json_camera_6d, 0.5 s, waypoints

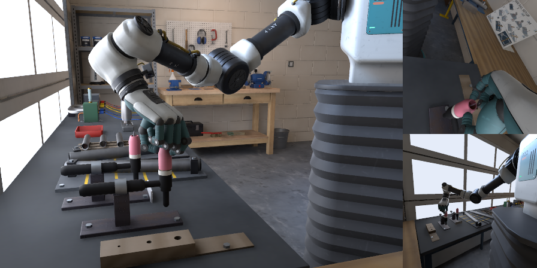R -74 46 655, 0 98 20, 92 8 -38, 12, tips 17 26 106, 18 64 108, 6 43 74, -10 40 66, -21 39 59. Base. Camera 320, 0 -98 -20
{"arm": {"position": [-0.074, 0.046, 0.655], "rotation": [0.392, -0.183, 0.902, 0.920, 0.077, -0.384], "gripper": 0.012, "thumb": [0.017, 0.026, 0.106], "index": [0.018, 0.064, 0.108], "middle": [0.006, 0.043, 0.074], "ring": [-0.010, 0.040, 0.066], "little": [-0.021, 0.039, 0.059]}, "base": [0.000, 0.000, 0.000]}

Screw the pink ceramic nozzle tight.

{"arm": {"position": [-0.077, 0.046, 0.658], "rotation": [0.886, -0.087, 0.455, 0.463, 0.177, -0.869], "gripper": 0.000, "thumb": [0.018, 0.037, 0.102], "index": [0.020, 0.053, 0.103], "middle": [0.006, 0.043, 0.069], "ring": [-0.010, 0.040, 0.060], "little": [-0.020, 0.040, 0.054]}, "base": [0.000, 0.000, 0.000]}
